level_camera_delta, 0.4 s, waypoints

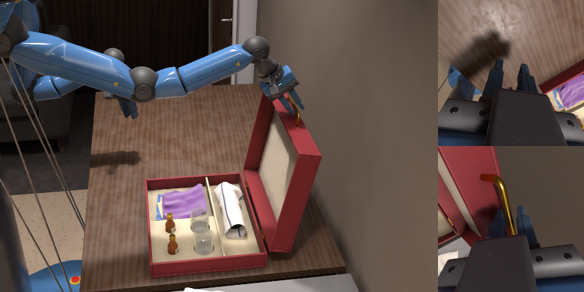R 233 755 1421, 56 82 8, 81 -57 12, 21. L -308 980 1778, 20 98 4, 82 -14 -55, 26. Base. Camera 1172, 1 53 85, 100 -1 0

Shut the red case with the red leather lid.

R501502500500500500500 L500500500 B500500500
